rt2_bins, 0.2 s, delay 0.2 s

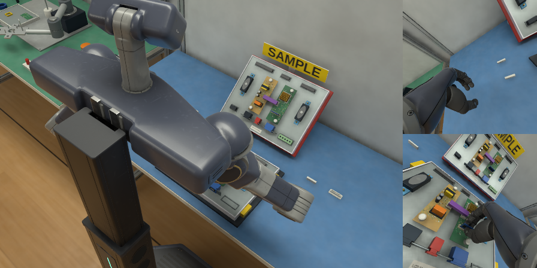R 335 -54 864, 5 -1 -100, 100 -5 5, 0, tips 15 39 124, 24 52 125, 6 53 125, -10 43 56, -22 41 51. L 416 399 953, 0 0 -100, -98 -21 0, 30, tips 15 -25 125, 23 -69 125, 7 -69 126, -10 -40 66, -21 -39 59. Base. Camera -387 -515 1978, 54 43 -73, 63 -78 1

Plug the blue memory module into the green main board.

0 128 128 128 128 128 128 242 128 126 128 128 130 128 128 130 128 128 128 128 128 128 128 128 128 128 128 128 128 176 128 128 128 128 128 128 128 128 128 128 128 128 128 128 128 128 128 128
